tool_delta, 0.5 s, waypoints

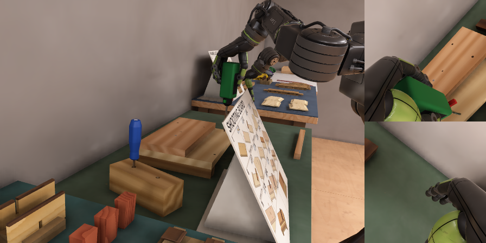R 281 266 1458, 0 100 1, -92 0 40, 96, tips 15 -12 123, 21 106 124, 4 106 125, -12 107 121, -29 104 102. L 156 131 998, 0 100 1, 81 1 -59, 35, tips 16 -20 124, 23 -71 125, 5 -71 125, -12 -70 122, -28 -67 109. Base. Camera 408, 2 26 97, 100 -7 0

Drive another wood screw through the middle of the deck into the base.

R500500500500500500500t500500500r500500500l500500500 L628537532500500500485t504451477i497528490m500516495r501507498l500500500 B500500500
